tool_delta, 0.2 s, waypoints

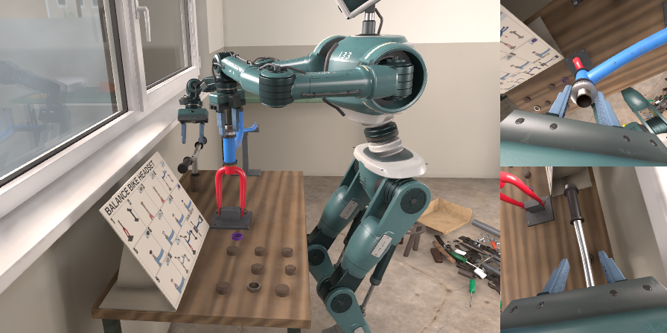R -233 453 1561, -4 89 -46, -100 1 10, 56. L -75 344 1297, 1 100 1, 73 -2 69, 45. Base. Camera 662, -1 34 94, 100 2 0

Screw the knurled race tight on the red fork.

R500500500 L499500499499500518491 B500500500
